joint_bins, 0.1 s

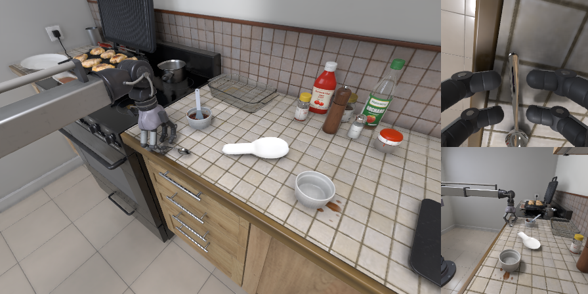R joints -10 225 267 -8 -89 -10, 1019 136 6, 5 -13 -99, 94 35 0, 20, tips 18 -18 131, 18 18 130, -18 18 130, -18 -18 130. Torso joints 833. Camera 762 -383 476, 54 53 -66, 69 -72 -2

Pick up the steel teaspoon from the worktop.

128 128 128 128 128 128 41 128 128 128 128 128 128 128 128 128 128 128 128 127
